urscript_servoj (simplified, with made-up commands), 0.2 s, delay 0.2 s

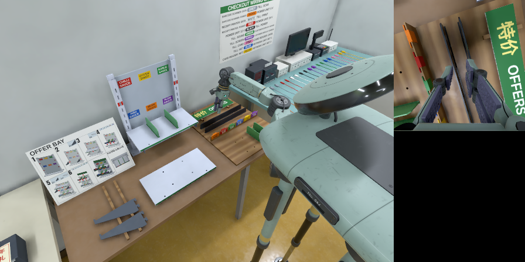R joints 40 94 -80 63 -78 96 -60, 855 -37 131, -3 23 -97, 100 -8 -5, 24. Torso joints 616. Base. Camera -163 526 983, 69 -28 -66, -41 -91 -5
servoj([0.6988, 1.6433, -1.4049, 1.1068, -1.3549, 1.6783, -1.0427])
rq_move(204)
set_torso([0.616])
set_base([0.000, 0.000, 0.0000])

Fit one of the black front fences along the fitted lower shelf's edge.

servoj([0.7597, 1.5810, -1.3930, 0.9862, -1.3512, 1.7105, -1.5114])
set_base([0.000, 0.000, 0.0001])
